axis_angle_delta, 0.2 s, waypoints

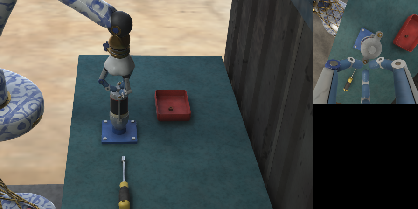R 510 94 200, -5 11 -99, 93 37 0, 15, tips 0 -16 133, 14 8 132, -13 8 132. Base. Camera 1089 -1169 1113, -28 77 -57, 93 36 4

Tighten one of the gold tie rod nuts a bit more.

position: 0.0 0.0 -0.1; rotation: 0.53 -0.32 -0.79 0.1; gripper: 1.5; thumb: 0.0 0.0 0.0; index: 0.0 0.0 0.0; middle: 0.0 0.0 0.0
base: 0.0 0.0 0.0
